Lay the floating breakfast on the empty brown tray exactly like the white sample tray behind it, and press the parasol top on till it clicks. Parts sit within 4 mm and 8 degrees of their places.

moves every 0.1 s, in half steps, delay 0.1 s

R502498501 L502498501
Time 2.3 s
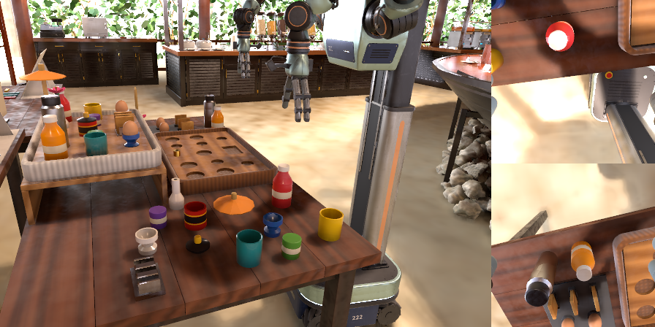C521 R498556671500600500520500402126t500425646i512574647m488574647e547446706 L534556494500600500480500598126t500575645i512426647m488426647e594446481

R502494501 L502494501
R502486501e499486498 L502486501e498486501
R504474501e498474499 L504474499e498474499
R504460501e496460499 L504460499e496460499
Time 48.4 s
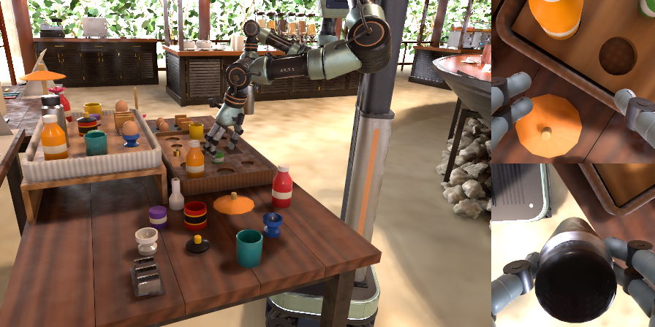C521 R505568643498599485401500515047t500468645i512532646m488532646e581535639 L485589501476595518561500579070t500544645i512457647m488457646e573511471

R501496502501500498500 L483524396501466504500
L478526397501468504500
L476528398501468504500
L472528403499470502500
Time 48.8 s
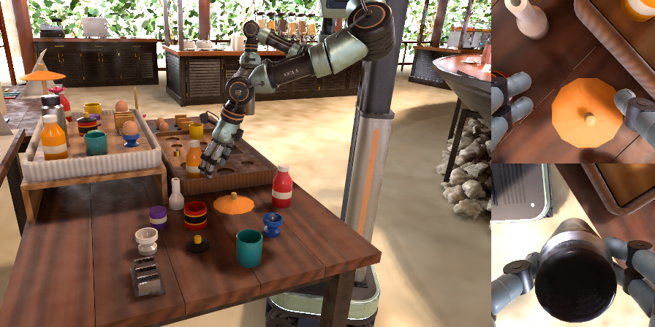C521 R505569643499599485401501515047t500468645i512532646m488532646e581535638 L481595479471595513541500591070t500544645i512457647m488457646e570504465

L470528405499470502500
L471526417499474504500
L477520434499478504500
L486512459499486502500
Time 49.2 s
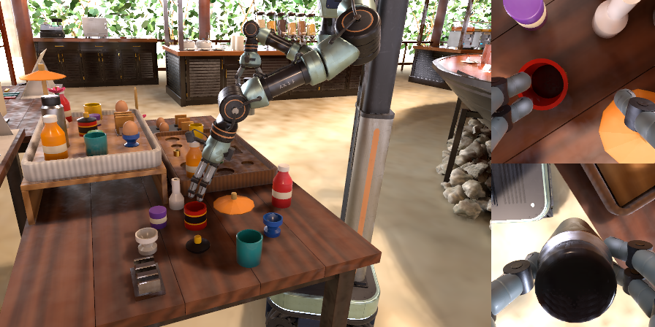C521 R505568643498599485401501515047t500468645i512532646m488532646e581535638 L475601459467594508521499598070t500544645i512457647m488457646e563507468

L495502482
hold
hold
hold
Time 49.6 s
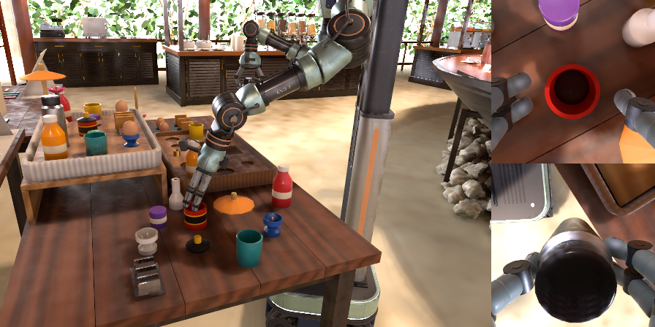C521 R505569643498599485401501515047t500468645i512532646m488532646e581535638 L473603454466594506515499599070t500544645i512457647m488457646e560509469

L501498502
R499498502
hold
R501498502
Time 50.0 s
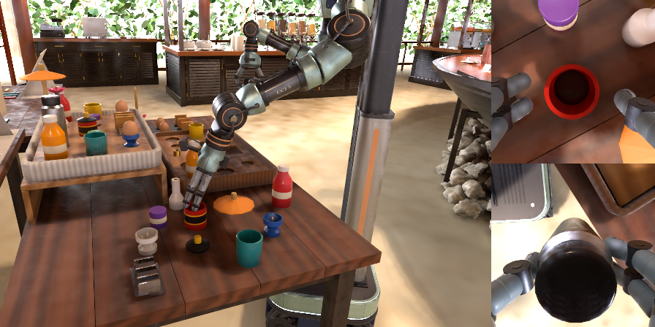C521 R505569643498599485401501515047t500468645i512532646m488532646e581535638 L473603454466594506515500599070t500544645i512457647m488457646e560509469

hold
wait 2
L502514501498498499500
L501532502
L501542504
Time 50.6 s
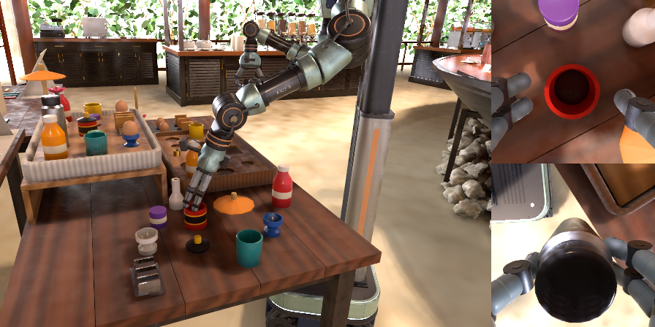C521 R505569643498599485401501515047t500468645i512532646m488532646e581535639 L472604454466594505515500599070t500544645i512457647m488457646e559510470

L501536502
L501522502
L504508501
L502498501
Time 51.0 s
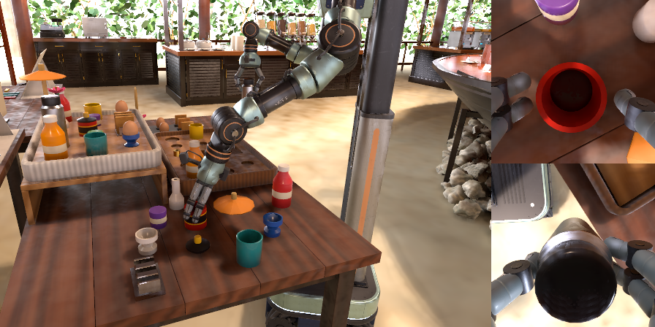C521 R505569643498599485401501515047t500468645i512532646m488532646e581535639 L472611454466594505514500599070t500544645i512457647m488457646e556514475

hold
hold
hold
L501496502
hold
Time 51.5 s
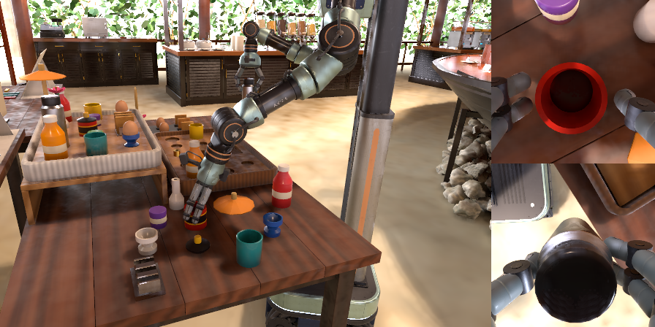C521 R505569643498599485401501515047t500468645i512532646m488532646e581535639 L472612454466594505514500599070t500544645i512457647m488457646e556514475

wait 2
Lt500492500i500508500m500508500
Lt500488500i500512500m500512500
Lt500488500i500512500m500512500
Lt500488500i500512500m500512500
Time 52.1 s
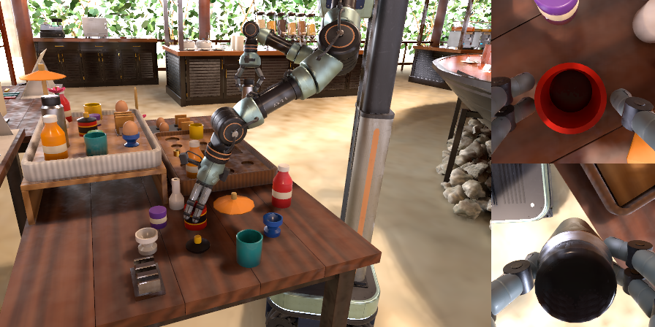C521 R505569643498599485401501515047t500468645i512532646m488532646e581535639 L472612454466594505514500599059t500538646i512463647m488463647e556514475

Lt500498500i500501500m500501500
Lt500495499i500503499m500503499
Lt500493498i500504499m500504499
Lm500505499
L503486505t500491498i500507499m500508499
L506468510500502500500
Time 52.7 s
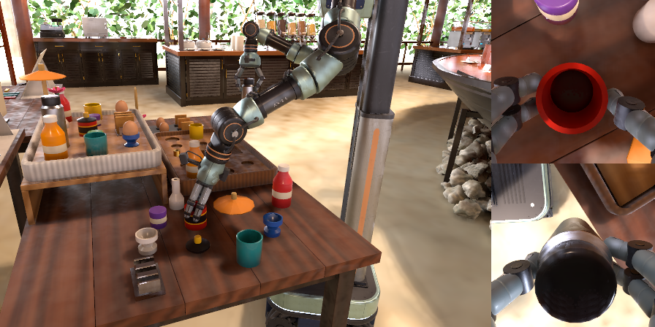C521 R505569643498599485401501515047t500468645i512532646m488532646e581535639 L472612454466594505514500599050t500534646i512467647m488467647e556514475

L516452525500508500500
L531444554500514500500
L543446580500518500500
L547450596502522501500
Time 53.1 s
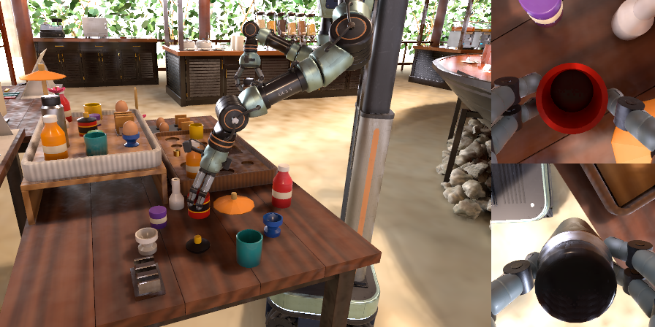C521 R505569643498599485401501515047t500468645i512532646m488532646e581535639 L475604460466594506519501598050t500534645i512467647m488467647e563509469

L543456601502526501500
L539462602500526500500
L533466606500528500500
L530468610502528501500
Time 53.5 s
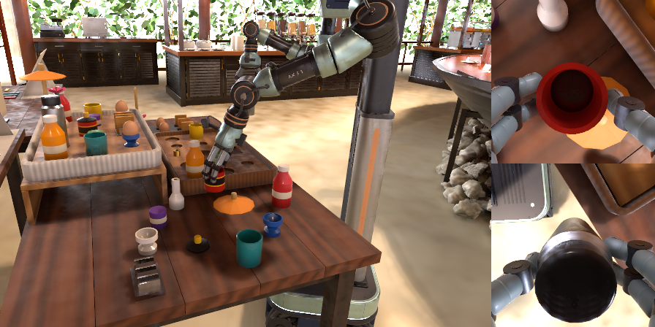C521 R505569643498599485401501515047t500468645i512532646m488532646e581535639 L484595479468594511535501594050t500534645i512467647m488467647e572503464

L524470610502528501500
L518472610502528501500
L508474614500530500500
L500476614501532498500
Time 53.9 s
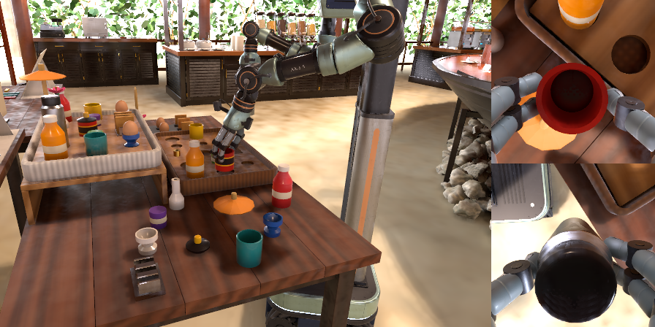C521 R505569643498599485401501515047t500468645i512532646m488532646e581535639 L488589502470594518553501585050t500534645i512467647m488467647e577507469

L492480614501532498500
L483484616500532500500
L476488612500530500500
L468490609500530500500
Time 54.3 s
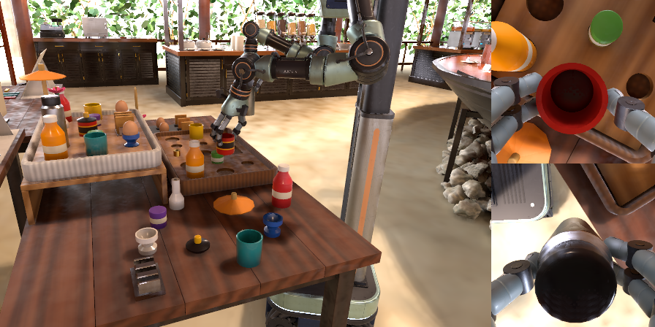C521 R505569643498599485401501515047t500468645i512532646m488532646e581535639 L487586525475594523570501571050t500534645i512467647m488467647e578524489

L459496607500532500500
L451502603500530500500
L446510599502530499500
L442518592501528498500
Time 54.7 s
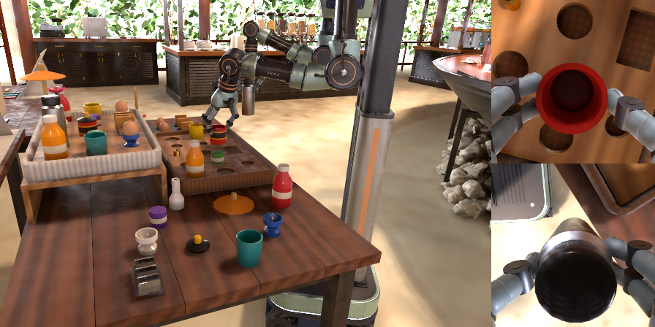C521 R505569644498599485401501515047t500468645i512532646m488532646e581535638 L478585547481594528584501554050t500534645i512467647m488467647e568534517

L445532580500524500500
L457548561499518502500
L474558536501512502500
L489556516
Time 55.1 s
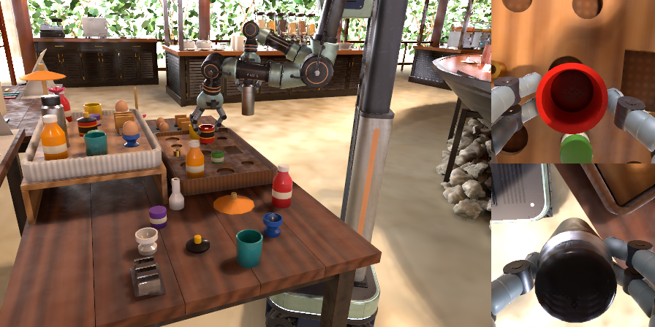C521 R505569644498599485401501515047t500468645i512532646m488532646e581535638 L467592564487594531592500539050t500534645i512467647m488467647e554534533

L500540500
L503520497
hold
hold
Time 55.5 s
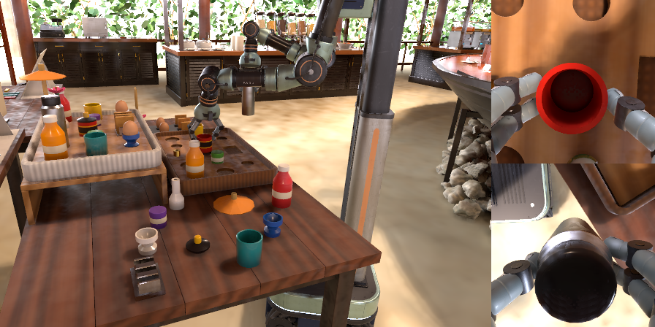C521 R505569643498599485401501515047t500468645i512532646m488532646e581535638 L466601566487594532593500537050t500534645i512467647m488467647e551533534

hold
hold
hold
L503498497
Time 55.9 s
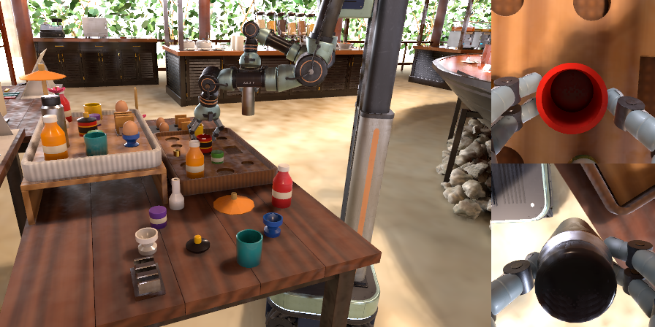C521 R505569644498599485401501515047t500468645i512532646m488532646e581535639 L466601566487594532593500537050t500534645i512467647m488467647e551533534

hold
hold
hold
L500500500498500499500
L498504499
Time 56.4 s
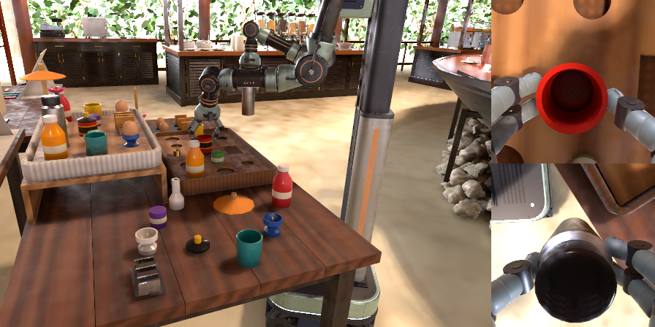C521 R505569644498599485401501515047t500468645i512532646m488532646e581535639 L466601566487594532593500537050t500534645i512467647m488467647e551533534

L500506500
L502508499
L502508499
L502510499
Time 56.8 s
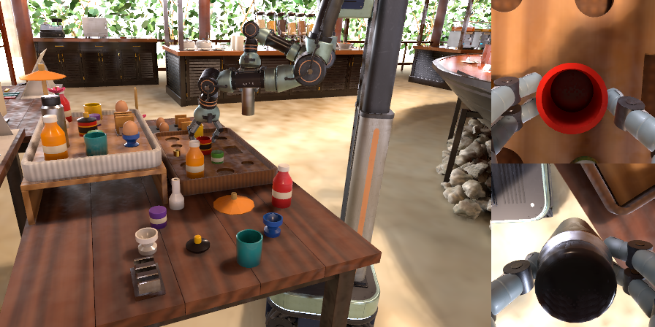C521 R505569644498599485401501515047t500468645i512532646m488532646e581535639 L465603566487594531593500537050t500534645i512467647m488467647e550533534

L502510501
L502510501
L500506500
hold
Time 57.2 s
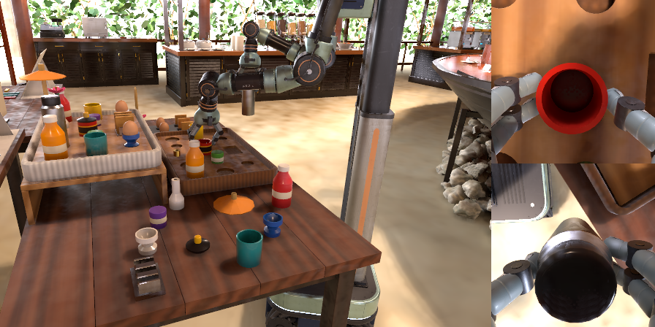C521 R505569644498599485401501515047t500468645i512532646m488532646e581535639 L465605566487594531593500537050t500534645i512467647m488467647e550533534

hold
Lt500494499i500505499m500505499
Lt500498500i500502500m500502500
Lt500501500i500499500m500499500
Lt500502500i500497500m500498500
Lt500503500i500496500m500496500
Lt500504500i500495500m500495500
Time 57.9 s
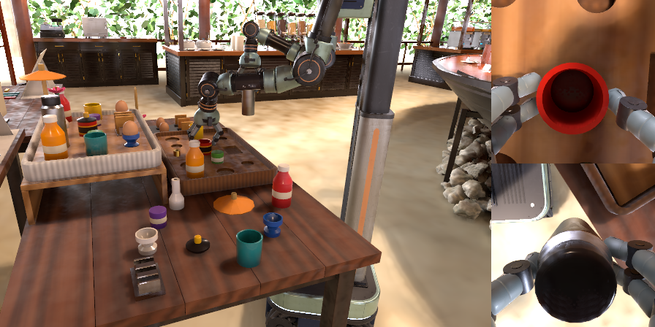C521 R505569644498599485401501515047t500468645i512532646m488532646e581535639 L465606566487594531593500537054t500536646i512466647m488466647e550533534

Lt500508500i500492500m500492500
hold
hold
hold
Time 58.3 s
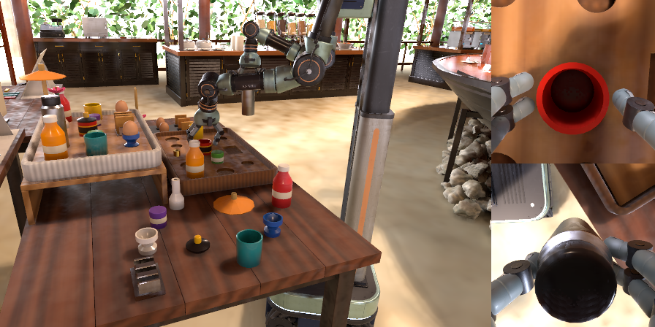C521 R505569644498599485401501515047t500468645i512532646m488532646e581535639 L465606566487594531593500537068t500543646i512458647m488458647e550533534

L502494501
L502478501
L502458499500498500500
L498442491498492499500
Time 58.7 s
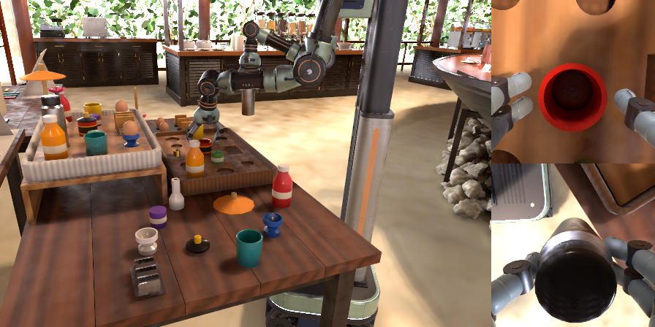C521 R505569644498599485401501515047t500468645i512532646m488532646e581535639 L465603566487594531593501537070t500544646i512457647m488458647e550533534

L492436483498484499500
L484440475498474499500
L478448467499466498500
L476458465499462498500
